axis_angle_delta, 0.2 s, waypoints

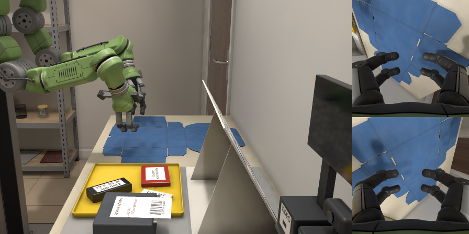R 466 -162 99, 26 50 -83, 25 79 56, 43, tips 18 -29 131, 18 30 130, -18 30 130, -18 -30 130. L 453 91 97, 28 -44 -85, -25 82 -51, 43, tips 18 30 131, 18 -30 130, -18 -30 130, -18 30 130. Base. Camera 574 -1304 456, 2 96 -29, 100 -2 1

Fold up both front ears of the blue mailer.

right position: -3.9 -5.0 -1.2; rotation: -0.66 0.19 0.73 21.6; gripper: 4.3; index: 0.0 0.0 0.0; middle: 0.0 0.0 0.0; ring: 0.0 0.0 0.0
left position: -3.2 3.2 -1.1; rotation: 0.61 0.30 -0.74 19.5; gripper: 4.3; index: 0.0 0.0 0.0; middle: 0.0 0.0 0.0; ring: 0.0 0.0 0.0
base: 0.0 0.0 0.0
